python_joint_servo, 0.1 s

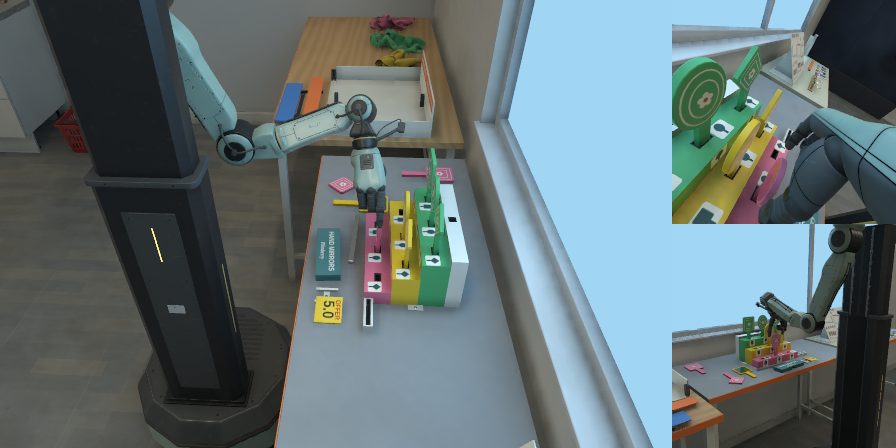R joints 86 18 94 -37 -102 85, -7 -544 190, 2 -16 -99, -100 0 -2, 62, tips 19 1 149, 19 111 150, 8 52 89, -13 49 80. Torso joints 747. Base. Camera -1079 -495 994, 78 5 -63, 6 -100 -1
arm.servo_j([1.507, 0.307, 1.644, -0.650, -1.789, 1.490])
arm.gripper.move(0.062)
arm.move_thumb(0.019, 0.001, 0.149)
arm.move_index(0.019, 0.111, 0.150)
arm.move_middle(0.008, 0.052, 0.089)
arm.move_ring(-0.013, 0.049, 0.080)
torso.move(0.747)
base.move(0.000, 0.000, 0.000)

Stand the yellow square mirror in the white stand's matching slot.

arm.servo_j([1.505, 0.313, 1.655, -0.653, -1.804, 1.480])
arm.gripper.move(0.060)
arm.move_index(0.019, 0.109, 0.150)
arm.move_ring(-0.013, 0.049, 0.079)
